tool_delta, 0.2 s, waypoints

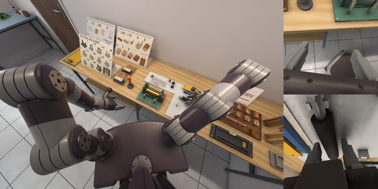R 390 716 368, -29 90 33, -49 16 -86, 46. L -166 614 297, 44 79 43, 71 -1 -70, 94. Base. Camera 745, 0 86 51, 100 0 0

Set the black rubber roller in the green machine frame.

R500500501501501498500 L500500500 B500501501
